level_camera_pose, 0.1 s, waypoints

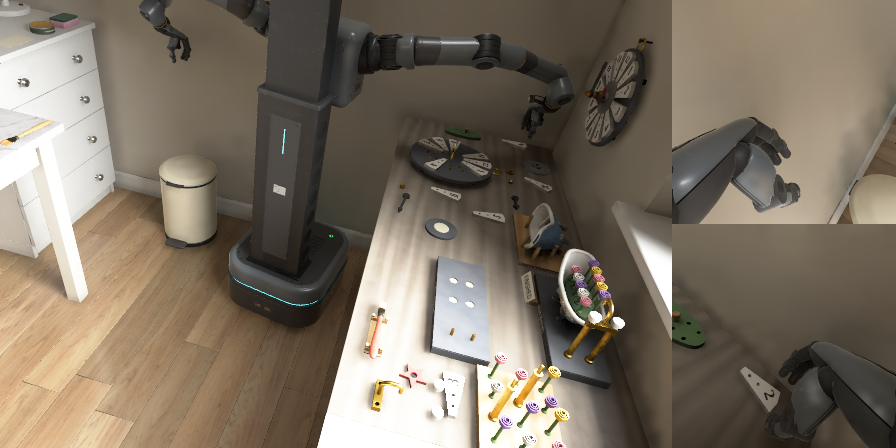R 843 687 1644, 1 100 -1, 11 1 99, 54, tips 17 12 123, 27 82 124, 6 83 124, -13 41 66. L -541 708 1933, 0 100 1, -55 1 -84, 36, tips 17 -21 124, 26 -73 124, 6 -73 125, -13 -40 67. Base. Camera 1530, 9 60 80, 99 -15 0
R711672661501600499511501599054t500500500i500500500m500500500r500500500 L365677733500600501445501416036t500500500i500500500m500500500r500500500 B500500500

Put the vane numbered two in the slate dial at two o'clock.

R712672660501600499510501599055 Lm500501500
